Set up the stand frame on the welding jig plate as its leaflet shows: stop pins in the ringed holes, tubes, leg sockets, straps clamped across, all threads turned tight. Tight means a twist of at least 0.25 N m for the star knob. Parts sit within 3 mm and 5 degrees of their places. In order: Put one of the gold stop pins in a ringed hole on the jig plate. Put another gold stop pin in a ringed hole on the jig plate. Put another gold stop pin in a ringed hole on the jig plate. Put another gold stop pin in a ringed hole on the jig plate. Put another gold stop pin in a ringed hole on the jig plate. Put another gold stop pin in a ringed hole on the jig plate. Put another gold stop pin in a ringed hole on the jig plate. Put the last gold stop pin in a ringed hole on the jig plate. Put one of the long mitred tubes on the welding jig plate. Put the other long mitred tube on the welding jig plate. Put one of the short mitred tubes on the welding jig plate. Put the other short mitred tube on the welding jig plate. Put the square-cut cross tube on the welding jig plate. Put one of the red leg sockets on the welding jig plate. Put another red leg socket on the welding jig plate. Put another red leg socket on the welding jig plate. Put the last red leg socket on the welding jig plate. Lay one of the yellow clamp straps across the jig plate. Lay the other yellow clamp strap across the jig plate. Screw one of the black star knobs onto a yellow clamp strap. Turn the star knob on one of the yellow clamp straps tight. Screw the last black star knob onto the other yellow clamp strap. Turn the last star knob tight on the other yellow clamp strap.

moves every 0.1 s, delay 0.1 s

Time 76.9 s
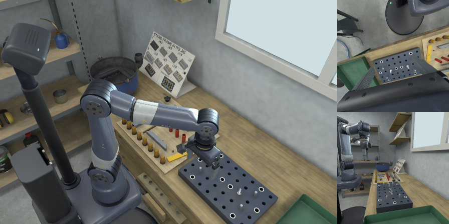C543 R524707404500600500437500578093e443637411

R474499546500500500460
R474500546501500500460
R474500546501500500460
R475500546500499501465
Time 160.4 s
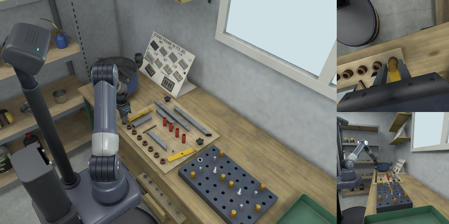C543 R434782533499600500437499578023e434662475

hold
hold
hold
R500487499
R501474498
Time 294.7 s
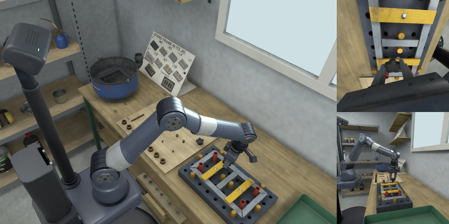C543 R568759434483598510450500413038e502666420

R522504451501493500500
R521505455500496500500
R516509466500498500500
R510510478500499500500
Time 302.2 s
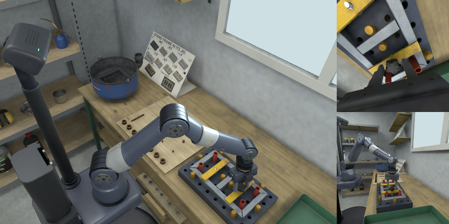C543 R578768413508599489582500557051e502666416

R500499500501447501500
R499499500501447502500
R499500500501447502500
R499500500500448502500
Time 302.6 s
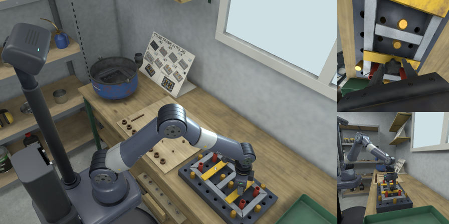C543 R579768413511599500506499600051e501664413

R499500500499447502500
R500500500499446502500
R499499500499446502500
R499499500499447501500
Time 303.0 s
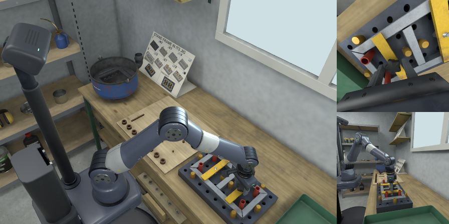C543 R578768413507600505440500580051e502666411

R499499500499446501500
R499500500498448501500
R499500500498447500500
R499500500498446500500
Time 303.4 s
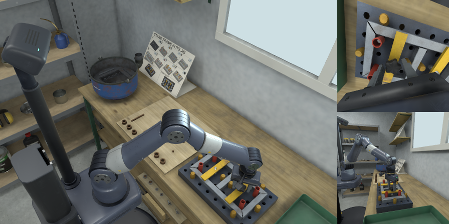C543 R578768413501600506401500512051e504668411

R499499500498446500500
R499499500498447499500
R499500500498448499500
R499500500498447498500
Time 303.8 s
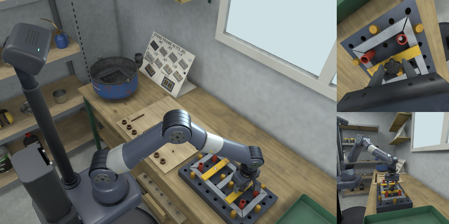C543 R578768413499600502430500429051e505669412

R499499500499447498500
R499499500499458498500
R499500500500480499500
R500499500500495500460
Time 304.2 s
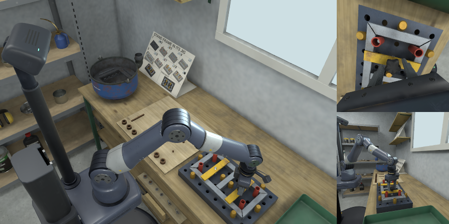C543 R578768413500600500471500404051e505668413

R500499499500500500460
R499499500500501500460
R499499500500500500460
R499499500500500500500
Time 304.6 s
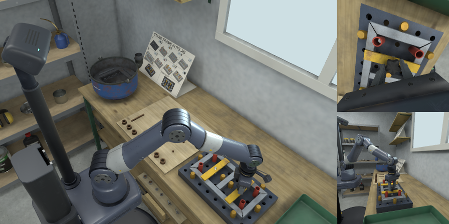C543 R578768413500600500471500404038e505669413

hold
R499499500500513500500
R499499500500537500500
R499499500500552500500
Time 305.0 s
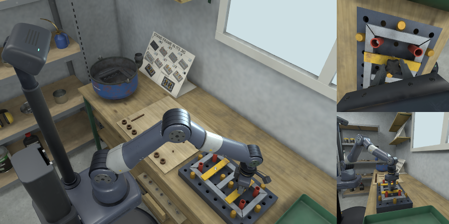C543 R578768413500600500439500421038e505669413

R499499500500556500500
R499499500500559500500
R499499500500559500500
R499499500500557500500
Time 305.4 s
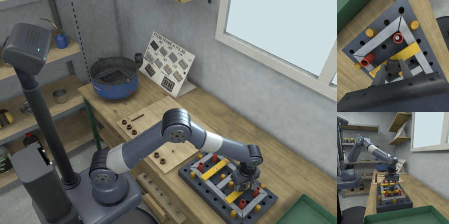C543 R578768413500600500400500497038e505669413

R499499500500557500500
R499499500500557500500
R499499500500557500500
R499499500500558500500
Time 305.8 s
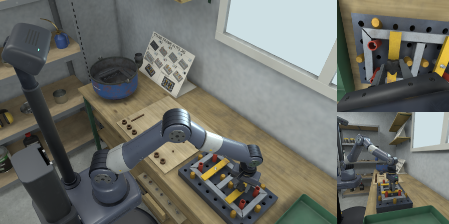C543 R578768413500600500434500575038e505669413

R499499500500558500500
R499499500500558500500
R499499500500557500500
R499499500500557500500
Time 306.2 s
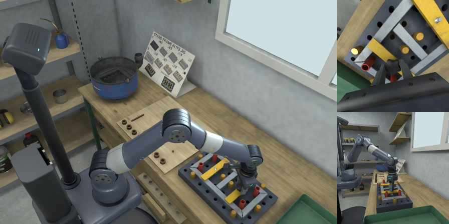C543 R578769413500600500505500600038e505669413

R499499500500557500500
R499499500500558500500
R499499500500558500500
R499499500500558500500
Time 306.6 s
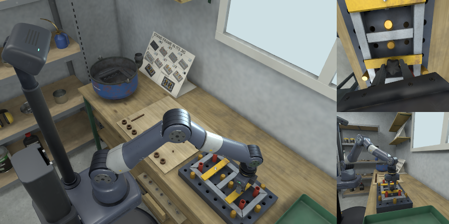C543 R578769413500600500580500560038e505669413

R499499500500557500500
R499499500500557500500
R499499500500558500500
R499499500500558500500
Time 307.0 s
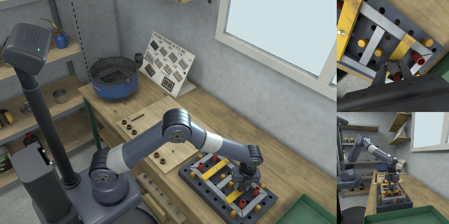C543 R578769413500600500597500477038e505669413

R499499500500558500500
R499499500500559500500
R499499500500558500500
R499499500500545500500
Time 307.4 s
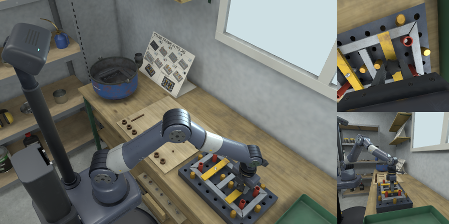C543 R578769413500600500537500407038e505669413

R499499500500522500500
hold
hold
R499499500500500500513
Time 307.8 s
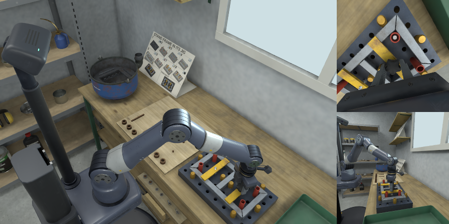C543 R578769413500600500527500404038e505669413

hold
hold
hold
R499499500500496500500
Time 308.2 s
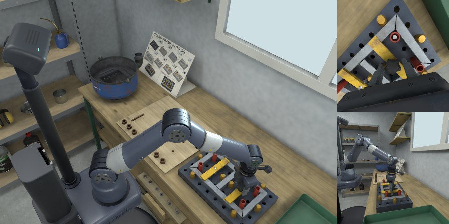C543 R578769413500600500527500404051e505669413

R499499500500475500500
R499499500500454500500
R499500499500444500500
R499500499500444500500
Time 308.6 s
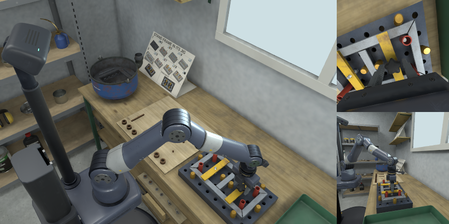C543 R578769413500600500576500434051e505669413

R499499500500444500500
R499499500500442500500
R499499500500443500500
R500499500501443500500
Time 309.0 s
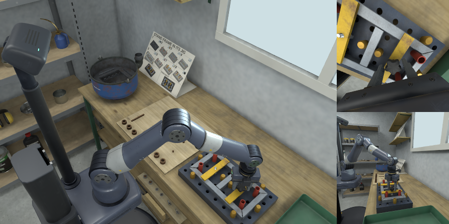C543 R578769413500600500599500514051e505669413

R500499500501442500500
R499500499500443500500
R499500499500443500500
R499499500500442500500
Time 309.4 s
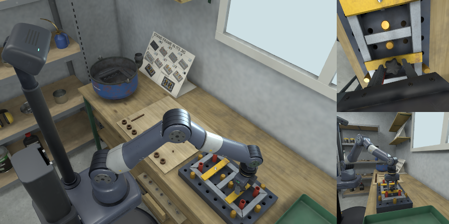C543 R578769413500600501543500590051e505669412

R500499500500442500500
R499499500500443500500
R499500500500443500500
R499499500500443499500
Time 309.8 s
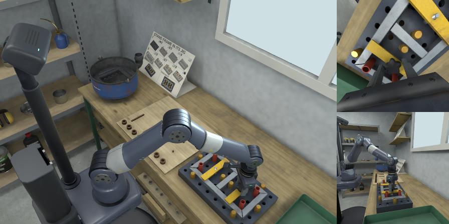C543 R578769413500600500468500595051e505669413

R499499500500444499500
R499499500500443500500
R500499500500443500500
R500499500500443500500
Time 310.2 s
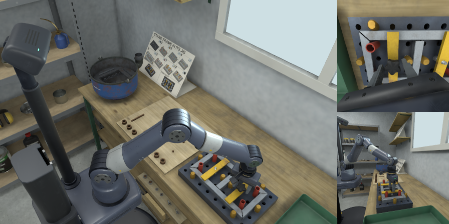C543 R579769413500600501404500527051e505669412

R499500500500443500500
R499500500500444500500
R499499500500443499500
R499499500500442499500
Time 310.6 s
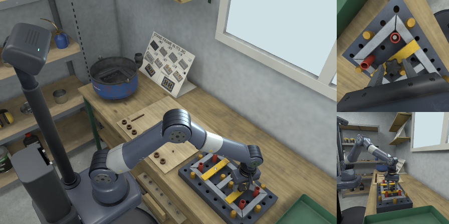C543 R579769413500600501411500454051e505669413

R499499500500442500500
R499499500500446500500
R499499500500466500500
R499499500500489500460
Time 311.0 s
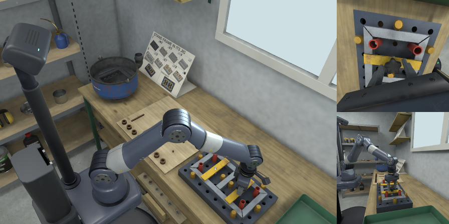C543 R578769413500600500464500407051e505669413

R499500500500498499460
R499500499500500499460
R499499499500501500460
R500499500500501500490
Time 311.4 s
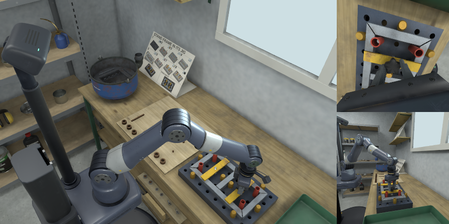C543 R578769413500600500465501406038e505669413

R500499500500500500490
R500499500500504500490
R500499500500524500500
R500499500500546500500
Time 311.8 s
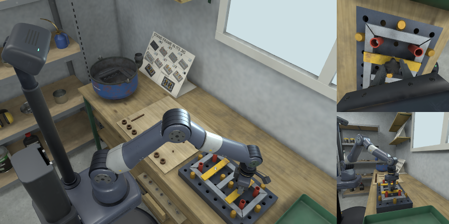C543 R578769413500600500451501413038e505669413

R500499500500555500500
R500499500500556500500
R500499499500557500500
R499499499500558500500
